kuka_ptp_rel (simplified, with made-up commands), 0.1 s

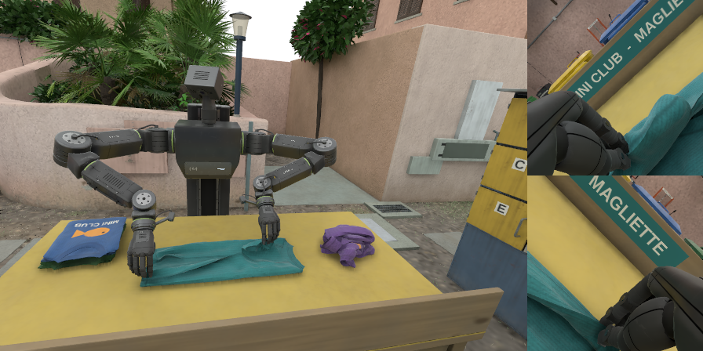R joints 97 47 -122 115 -155 52 -86, 575 -162 816, 21 3 -98, 97 11 21, 0, tips 13 33 105, 18 45 106, 3 44 106, -11 39 102, -24 40 92. L joints 101 57 -127 137 11 -71 106, 497 187 848, 34 0 -94, -94 -1 -34, 0, tips 12 -35 105, 18 -44 106, 3 -41 106, -11 -38 103, -24 -40 92. Torso joints 631. Base. Camera 1211 4 1329, -92 21 -32, 19 98 7

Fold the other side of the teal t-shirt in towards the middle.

R: PTP_REL {A1 0.21, A2 0.03, A3 -0.55, A4 0.30, A5 -0.78, A6 -0.05, A7 0.50}
L: PTP_REL {A1 -2.11, A2 0.16, A3 0.41, A4 0.44, A5 -2.38, A6 -1.32, A7 0.39}
SET_torso({t1 -2.0})
